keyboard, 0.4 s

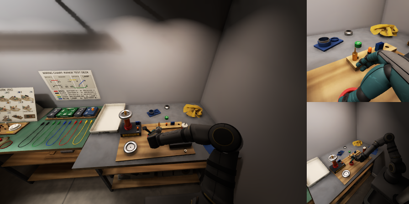R 0 600 497, -43 75 50, 76 0 64, 68, tips 13 -1 105, 18 80 106, 3 79 106. Base. Head -3 34. Camera 1511, 0 56 83, 100 0 0

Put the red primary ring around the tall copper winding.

> a13 f18 s23 i1 q2 l5 x7 thumb 0 7 0 index 0 -4 1 middle 0 -3 -1
